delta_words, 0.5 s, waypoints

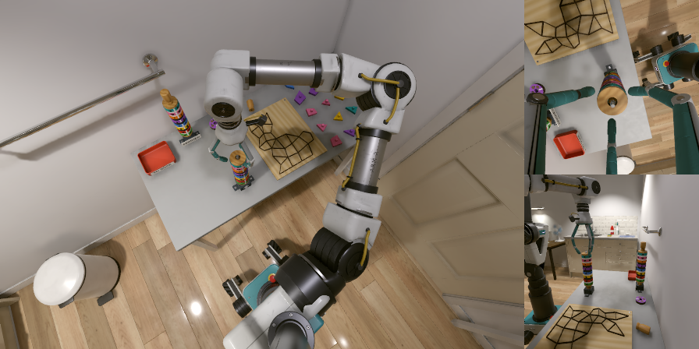R -78 702 330, 0 100 0, -26 0 -97, 63, tips 0 -38 199, 32 19 199, -33 19 199. Camera 1721, 0 93 36, 100 0 0

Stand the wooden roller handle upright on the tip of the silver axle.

R right 3 up 17 away 51 tipaway 1 cw 8 tipleft 1 close 1t500501500i500500500m499500500
